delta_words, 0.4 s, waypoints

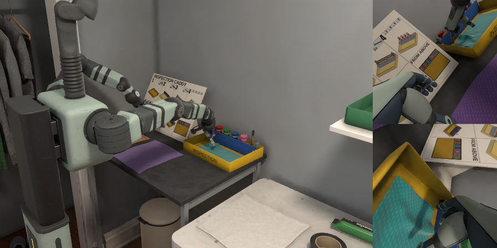R 123 723 1537, 35 93 -4, -17 11 98, 61, tips 13 -10 103, 13 90 104, 5 36 62, -8 34 56. L -151 676 1612, 10 99 -9, -84 4 -54, 65, tips 12 0 104, 18 -78 105, 3 -78 105, -11 -79 102. Base. Camera 757, 0 38 93, 100 0 0

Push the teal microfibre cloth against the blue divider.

R left 4 up 5 near 8 tipaway 1 cw 9 tipleft 4 open 1t500500500i500500500m500500500r500500500 L right 0 open 1t500500500i500500500m500500500r500500500 B500500500
